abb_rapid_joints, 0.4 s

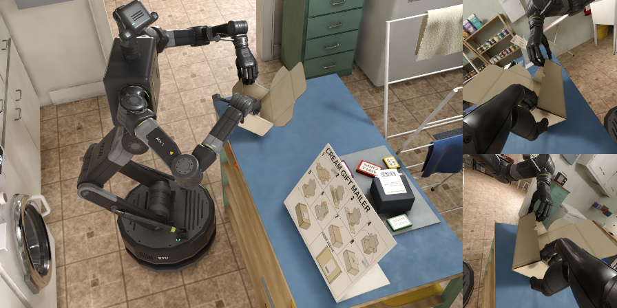R joints 74 53 -61 110 100 -64 -12, 432 -117 150, -6 17 -98, 40 91 14, 36, tips 15 23 124, 21 70 125, 4 76 127, -14 77 122, -27 73 109. L joints 58 43 -38 110 91 -80 -10, 432 116 147, -8 -18 -98, -41 91 -13, 19, tips 16 -31 122, 21 -62 124, 4 -68 125, -12 -75 123, -28 -70 109. Torso joints 279. Base. Camera 402 -1499 1412, -2 68 -73, 100 -2 -4
T_ROB_R: MoveAbsJ [74.4,52.8,-60.9,110.5,100.2,-64.4,-11.6], vmax, fine, tool0;
T_ROB_R: g_MoveTo 35.6;
T_ROB_R: Set_thumb [15.3,22.5,124.4];
T_ROB_R: Set_index [20.9,70.0,125.3];
T_ROB_R: Set_middle [4.3,76.2,127.0];
T_ROB_R: Set_ring [-14.5,77.3,122.1];
T_ROB_R: Set_little [-27.5,73.3,108.9];
T_ROB_L: MoveAbsJ [58.3,43.3,-38.2,109.8,90.6,-79.7,-9.9], vmax, fine, tool0;
T_ROB_L: g_MoveTo 19.0;
T_ROB_L: Set_thumb [16.4,-31.2,122.5];
T_ROB_L: Set_index [21.1,-62.2,123.9];
T_ROB_L: Set_middle [4.4,-68.2,124.9];
T_ROB_L: Set_ring [-12.4,-75.1,123.2];
T_ROB_L: Set_little [-27.6,-70.5,109.1];
Set_torso [279.3];
Set_base [0.0,0.0,0.0];

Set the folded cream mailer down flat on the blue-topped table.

T_ROB_R: MoveAbsJ [74.5,53.9,-60.8,109.7,99.6,-65.2,-11.3], vmax, fine, tool0;
T_ROB_R: g_MoveTo 20.3;
T_ROB_R: Set_thumb [15.4,22.3,124.4];
T_ROB_R: Set_index [20.9,65.5,124.2];
T_ROB_R: Set_middle [3.5,64.4,122.7];
T_ROB_R: Set_ring [-12.2,67.4,120.1];
T_ROB_R: Set_little [-27.5,70.3,108.9];
T_ROB_L: MoveAbsJ [58.1,44.6,-37.8,109.5,89.5,-79.9,-9.5], vmax, fine, tool0;
T_ROB_L: g_MoveTo 3.3;
T_ROB_L: Set_thumb [16.3,-31.1,122.5];
T_ROB_L: Set_index [20.3,-59.5,122.4];
T_ROB_L: Set_middle [4.0,-48.4,116.3];
T_ROB_L: Set_ring [-10.9,-43.1,108.8];
T_ROB_L: Set_little [-27.5,-70.6,109.1];
